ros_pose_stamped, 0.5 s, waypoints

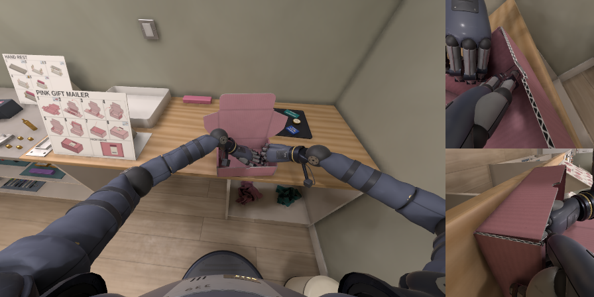R 562 -217 838, 72 -3 -69, -2 100 -7, 3, tips 13 38 123, 18 56 124, 4 56 123, -12 56 121, -27 56 109. L 530 -98 782, 1 -4 -100, -7 100 -4, 31, tips 56 -104 74, 27 -144 96, 5 -156 98, -18 -145 97, -40 -121 88. Base. Head 0 49. Camera 127 1 1374, 66 0 -75, 0 -100 0
right_pose: {position: {x: 0.5616, y: -0.2172, z: 0.8377}, orientation: {x: -0.022, y: 0.919, z: -0.027, w: 0.393}}
right_gripper: {position: 0.0034}
right_thumb: {thumb_x: 0.0133, thumb_y: 0.0380, thumb_z: 0.1233}
right_index: {index_x: 0.0179, index_y: 0.0565, index_z: 0.1237}
right_middle: {middle_x: 0.0038, middle_y: 0.0563, middle_z: 0.1234}
right_ring: {ring_x: -0.0125, ring_y: 0.0559, ring_z: 0.1214}
right_little: {little_x: -0.0274, little_y: 0.0562, little_z: 0.1089}
left_pose: {position: {x: 0.5296, y: -0.0979, z: 0.7823}, orientation: {x: -0.033, y: 0.999, z: -0.021, w: 0.005}}
left_gripper: {position: 0.0314}
left_thumb: {thumb_x: 0.0556, thumb_y: -0.1036, thumb_z: 0.0742}
left_index: {index_x: 0.0269, index_y: -0.1440, index_z: 0.0960}
left_middle: {middle_x: 0.0053, middle_y: -0.1561, middle_z: 0.0984}
left_ring: {ring_x: -0.0180, ring_y: -0.1454, ring_z: 0.0967}
left_little: {little_x: -0.0395, little_y: -0.1211, little_z: 0.0876}
base: {forward: 0.0000, left: 0.0000, turn_left: 0.000}
head: {pan: -0.001, tilt: 0.849}

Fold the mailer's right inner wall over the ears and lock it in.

right_pose: {position: {x: 0.5634, y: -0.2157, z: 0.8428}, orientation: {x: -0.052, y: 0.921, z: -0.006, w: 0.386}}
right_gripper: {position: 0.0120}
right_thumb: {thumb_x: 0.0129, thumb_y: 0.0329, thumb_z: 0.1233}
right_index: {index_x: 0.0170, index_y: 0.0610, index_z: 0.1242}
right_middle: {middle_x: 0.0036, middle_y: 0.0616, middle_z: 0.1237}
right_ring: {ring_x: -0.0126, ring_y: 0.0612, ring_z: 0.1209}
right_little: {little_x: -0.0274, little_y: 0.0615, little_z: 0.1089}
left_pose: {position: {x: 0.5286, y: -0.0984, z: 0.7763}, orientation: {x: -0.033, y: 0.999, z: 0.000, w: 0.000}}
left_gripper: {position: 0.0279}
left_thumb: {thumb_x: 0.0560, thumb_y: -0.1036, thumb_z: 0.0739}
left_index: {index_x: 0.0266, index_y: -0.1426, index_z: 0.0983}
left_middle: {middle_x: 0.0030, middle_y: -0.1499, middle_z: 0.1057}
left_ring: {ring_x: -0.0170, ring_y: -0.1444, ring_z: 0.0977}
left_little: {little_x: -0.0395, little_y: -0.1202, little_z: 0.0875}
